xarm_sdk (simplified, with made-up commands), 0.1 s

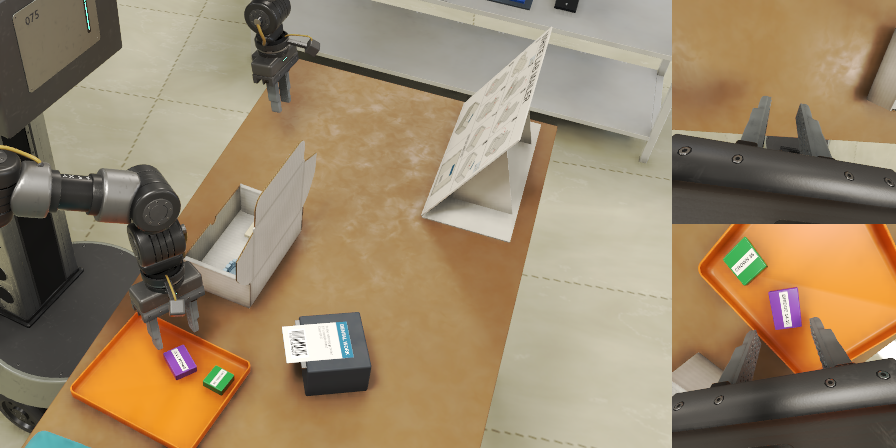R 585 -329 899, 14 -7 -99, -47 -88 -1, 57. L 479 242 971, 17 -1 -98, 0 -100 0, 30. Base. Camera 1129 -1029 2067, -25 65 -71, 90 43 7
right.set_servo_cartesian([585.0, -329.2, 898.6, -179.7, -8.7, -28.3])
right.set_gripper_position(443)
left.set_servo_cartesian([479.4, 241.6, 970.7, 179.7, -10.0, -0.2])
left.set_gripper_position(233)
base.move(0.0, 0.0, 0.0)

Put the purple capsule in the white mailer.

right.set_servo_cartesian([585.9, -334.7, 894.4, -179.7, -7.4, -32.4])
right.set_gripper_position(412)
left.set_servo_cartesian([479.0, 240.9, 971.1, 179.8, -10.0, -0.2])
